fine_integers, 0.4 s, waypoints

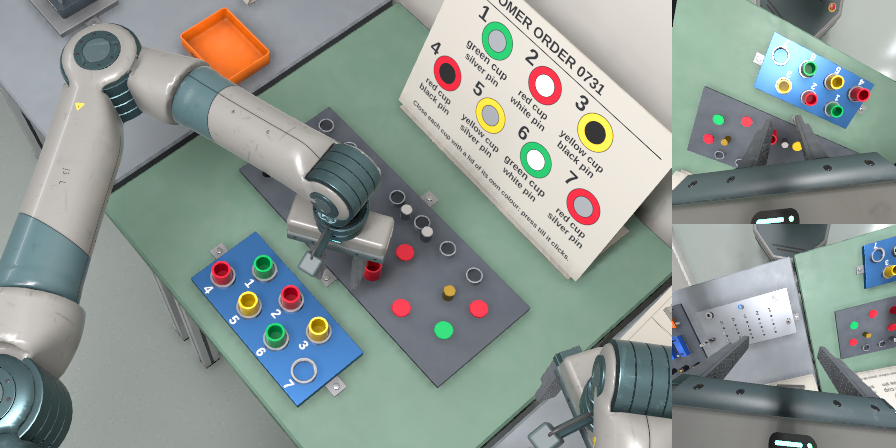R 662 38 216, 0 0 -100, 0 100 0, 128. L 488 380 89, -1 0 -100, -83 56 1, 42. Camera 323 -109 1267, 14 43 -89, 96 -30 1
66219,3822,21580,-11,-31399,39,12800,48828,38012,8948,14720,-27613,-16,4191

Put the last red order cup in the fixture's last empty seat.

66184,3817,21617,-11,-31410,23,12800,55015,40385,6620,16403,-26776,21,4191
